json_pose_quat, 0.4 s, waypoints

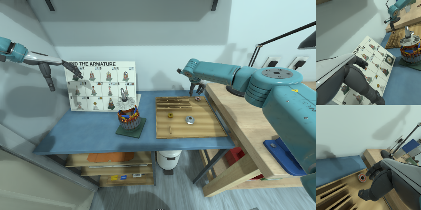R 672 -367 904, 5 2 -100, 29 -96 0, 46, tips 15 17 124, 22 78 125, 4 77 126. L 667 290 1067, -5 -14 -99, -68 73 -7, 96, tips 15 12 123, 21 -106 124, 4 -106 125. Base. Head -12 42. Camera 177 -18 1303, 73 -15 -67, -21 -98 0
{"right": {"position": [0.672, -0.367, 0.904], "rotation": [0.005, -0.989, -0.147, -0.028], "gripper": 0.046, "thumb": [0.015, 0.017, 0.124], "index": [0.022, 0.078, 0.125], "middle": [0.004, 0.077, 0.126]}, "left": {"position": [0.667, 0.290, 1.067], "rotation": [0.050, 0.364, -0.928, 0.056], "gripper": 0.096, "thumb": [0.015, 0.012, 0.123], "index": [0.021, -0.106, 0.124], "middle": [0.004, -0.106, 0.125]}, "base": [0.000, 0.000, 0.000], "head": [-0.209, 0.734]}

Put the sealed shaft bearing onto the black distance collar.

{"right": {"position": [0.688, -0.416, 0.870], "rotation": [0.004, -0.996, -0.087, -0.035], "gripper": 0.045, "thumb": [0.015, 0.016, 0.124], "middle": [0.004, 0.077, 0.125]}}
